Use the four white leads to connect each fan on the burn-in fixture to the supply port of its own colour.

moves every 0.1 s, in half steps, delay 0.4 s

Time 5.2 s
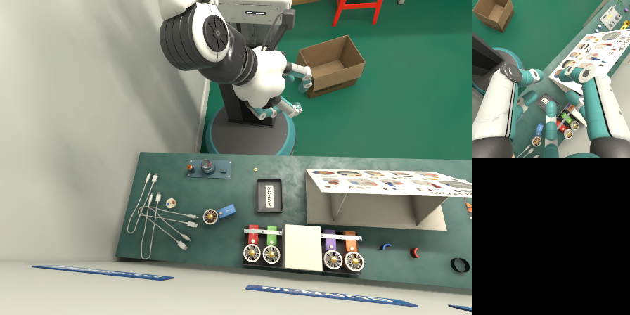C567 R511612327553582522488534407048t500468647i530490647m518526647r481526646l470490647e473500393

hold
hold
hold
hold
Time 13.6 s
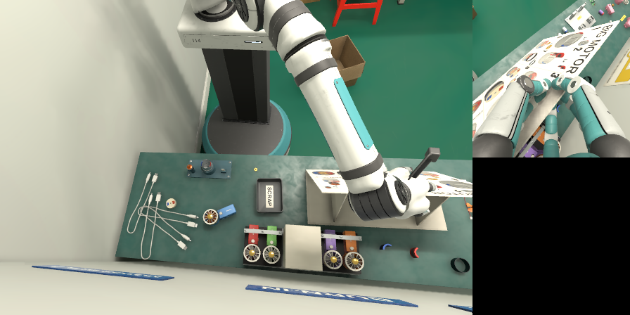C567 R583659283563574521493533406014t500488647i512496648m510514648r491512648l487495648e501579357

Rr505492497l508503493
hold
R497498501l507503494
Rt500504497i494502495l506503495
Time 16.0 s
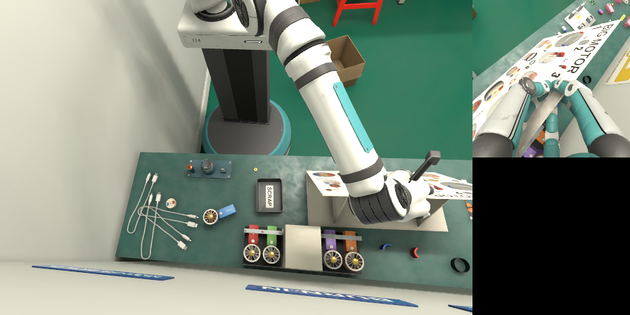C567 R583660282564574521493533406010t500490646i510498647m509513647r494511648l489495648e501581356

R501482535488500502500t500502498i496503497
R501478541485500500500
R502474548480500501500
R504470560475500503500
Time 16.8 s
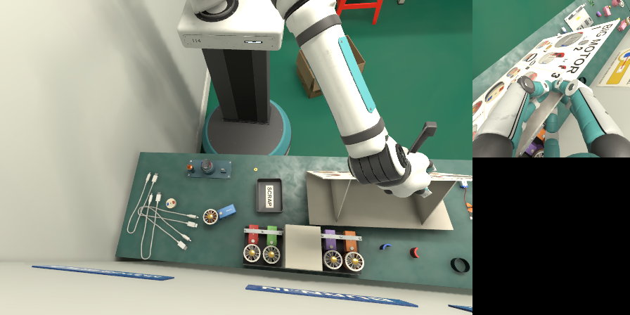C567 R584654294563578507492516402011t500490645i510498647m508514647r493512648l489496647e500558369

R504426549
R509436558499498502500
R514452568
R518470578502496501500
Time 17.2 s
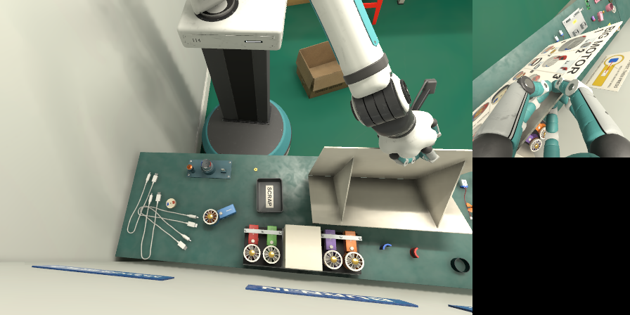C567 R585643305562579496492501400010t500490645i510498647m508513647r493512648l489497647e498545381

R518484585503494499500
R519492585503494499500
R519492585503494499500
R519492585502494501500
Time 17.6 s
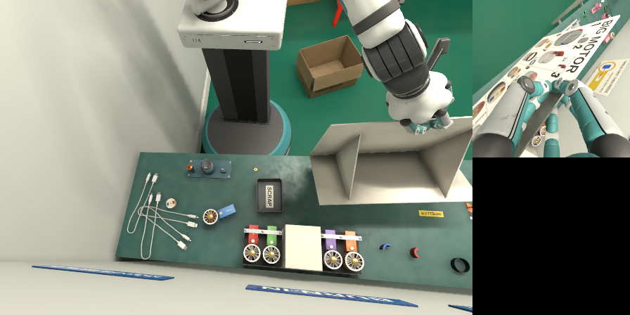C567 R587632318561579496493500400011t500490645i509498647m508514647r493512648l489496647e495535392

R518494585502494501500
R519494585501492498500i497504498
R519494585501492498500
R519498585503492499500
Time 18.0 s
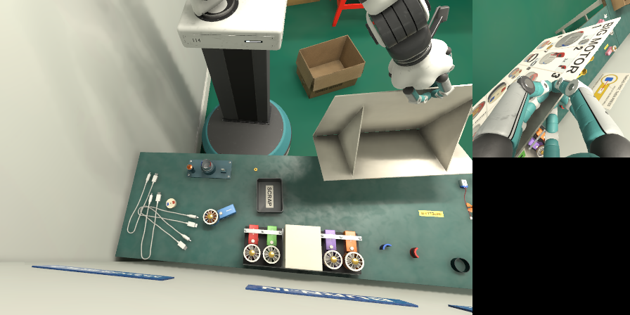C567 R592630336561579500497502400011t500490645i509498647m508514647r493512648l489497647e493531401

R518506583503494499500
R518514583503494499500
R519520581504492500500
R520526579504492500500
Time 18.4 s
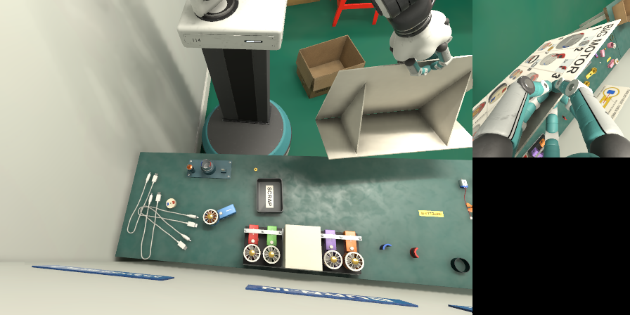C567 R596630355561579504503502400011t500490645i510498647m508514647r493512648l489497647e491527409

R521530577504494500500
R520528579504494500500
R519526577504494500500l504504497
R516526573503494499500
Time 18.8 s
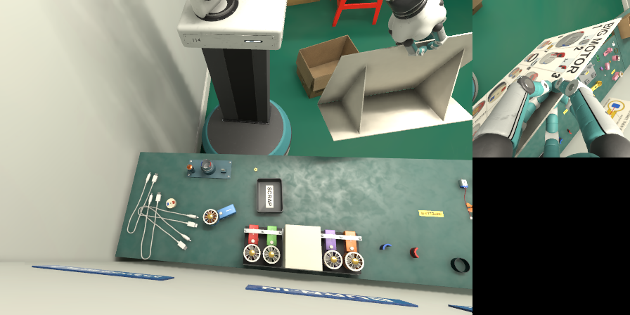C567 R601634373561579509508505400011t500490645i510498647m508514647r493512648l489497647e492526414

R516524567503494499500
R515520560503494499500
R512518550502496501500
R509514542502496501500
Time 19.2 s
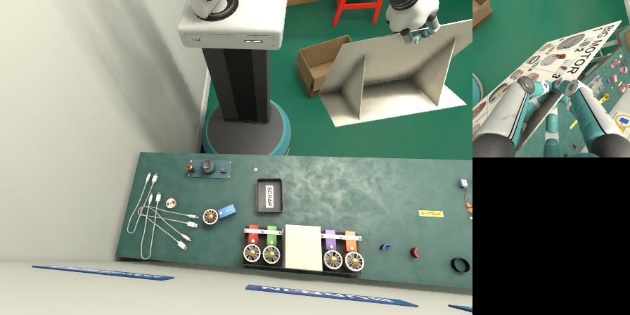C567 R606641390561578514512508401011t500490645i510498647m508514647r493512648l489497647e496527417

R507510535
R504508527500498500500
R501504518500498500500
R499500508
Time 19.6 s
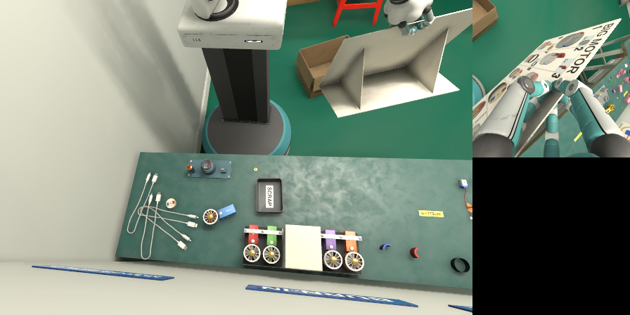C567 R609646402560578517515509402011t500490645i510498647m508514647r493512648l489497647e500528419

Rt500501499
hold
hold
Rt500502499
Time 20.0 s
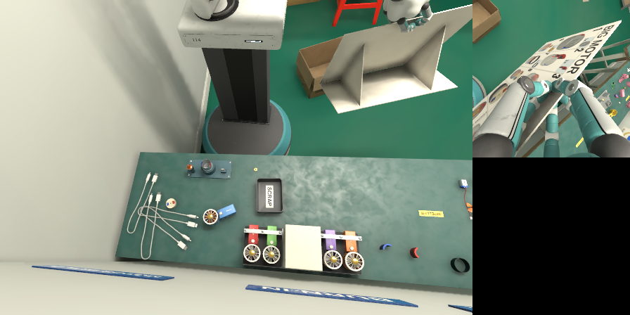C567 R610648407559579518517509402011t500490645i510498647m508514647r493512648l489497647e502529420

hold
hold
hold
hold
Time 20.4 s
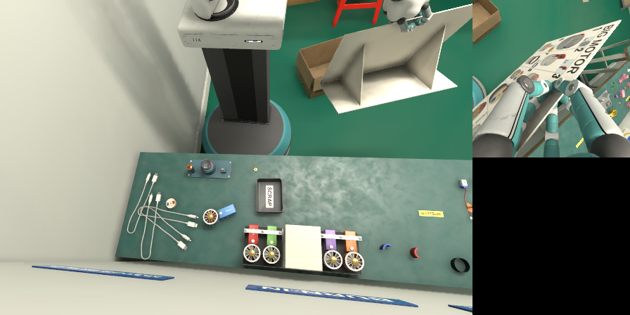C567 R610648407559578518517510402011t500489645i510498647m508514647r493512648l489497647e502529420

Rl505504497
hold
hold
hold
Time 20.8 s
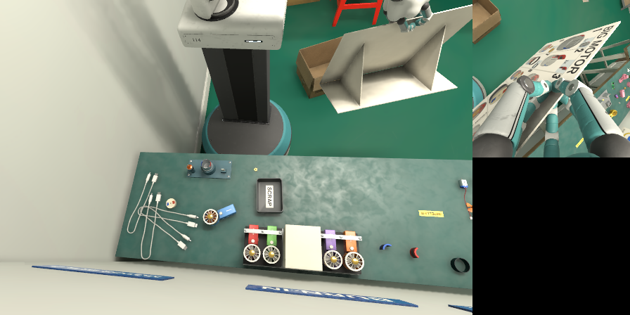C567 R610648407559578518517509402011t500490645i510498647m508514647r493512648l489497647e502529420

hold
hold
hold
hold
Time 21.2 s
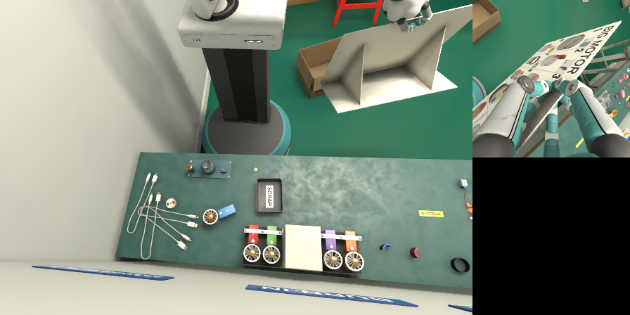C567 R610648407559578518517510402011t500490645i510498647m508514647r493512648l489497647e502529420

hold
hold
hold
hold
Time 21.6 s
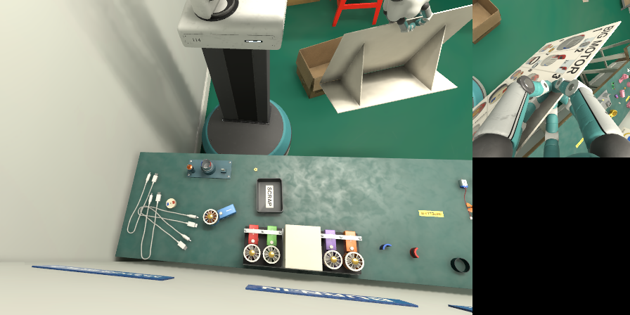C567 R610648407559578518517509402011t500490645i510498647m508514647r493512648l489497647e502529420

hold
hold
hold
hold
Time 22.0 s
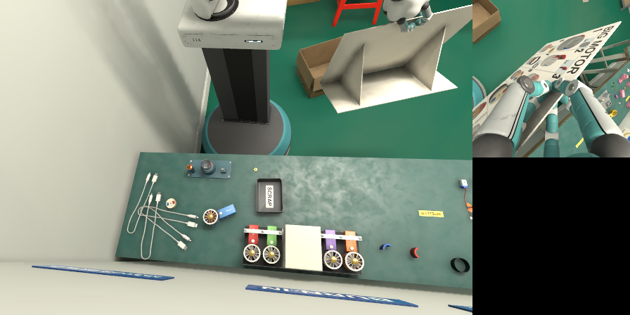C567 R610648407559578518517510402011t500490645i510498647m508514647r493512648l489497647e502529420

hold
hold
hold
hold
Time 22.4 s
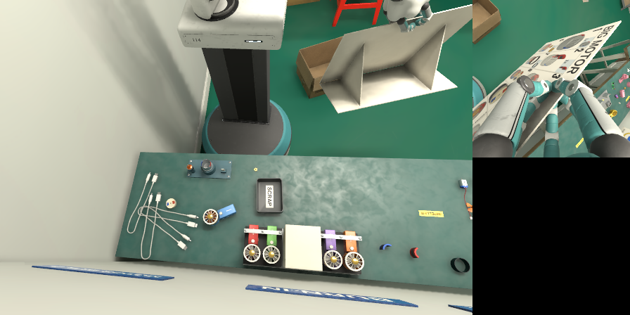C567 R610648407559578518517509402011t500490645i510498647m508514647r493512648l489497647e502529420

hold
hold
hold
hold
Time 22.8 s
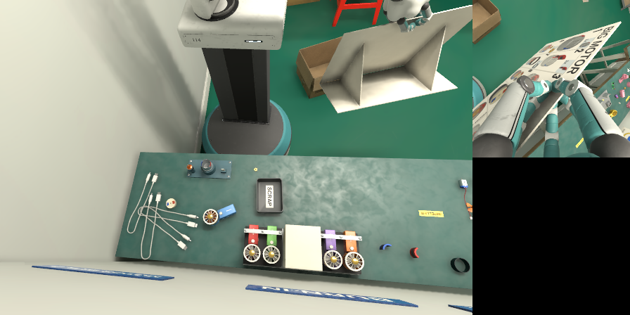C567 R610648407559578518517510402011t500490645i510498647m508514647r493512648l489497647e502529420

hold
R497500501
R497506501e503510499
R498512499e503518499
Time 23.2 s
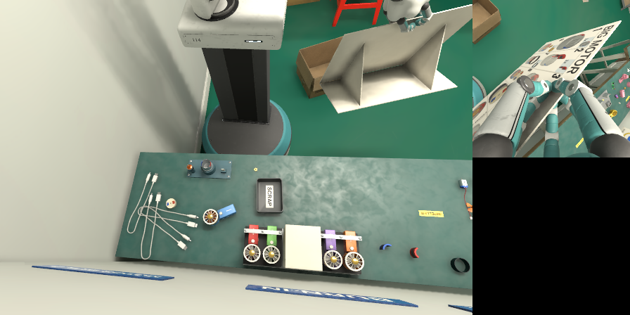C567 R610648407559578518517509402011t500490645i510498647m508514647r493512648l489497647e502529420

R496518499e501526498
R496524499e503530499
R497532501e503536499
R497538501e503542499
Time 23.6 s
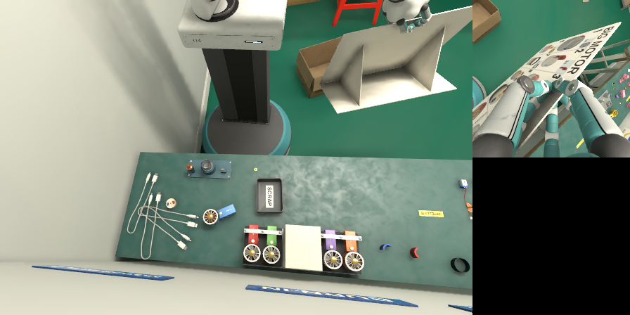C567 R610649407559578518517510402011t500490645i510498647m508514647r493512648l489497647e502530420

R497542501l505503497e504546500
R496546499e508546497
R498546499e508544497
R497542501e505544498
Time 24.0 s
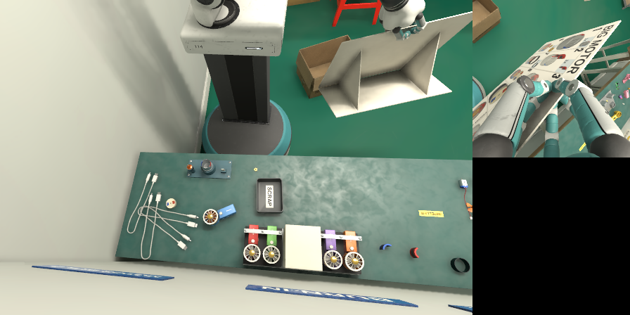C567 R610656407559578518517510402011t500490645i510498647m508514647r493512648l489496647e502536420

R497538501e503542499
R496538500e503542499
R496538499i497503498e503542499
R498536499e503542499
